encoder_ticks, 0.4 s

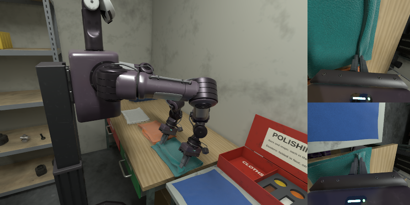R joints 87 27 -128 77 -66 24 50, 415 -211 849, -42 0 -91, -91 0 42, 4. L joints 85 -3 -129 63 -62 34 68, 419 13 848, -41 0 -91, -91 0 41, 4. Torso joints 819. Base. Camera -36 -736 1441, 43 84 -34, 89 -45 3
3036,2350,588,2929,1294,2324,2615,4,3010,2016,583,2761,1343,2437,2818,4,819,0,0,2048

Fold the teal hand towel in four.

3035,2391,611,2985,1318,2247,2638,0,3018,2044,601,2821,1365,2361,2851,0,819,0,0,2048
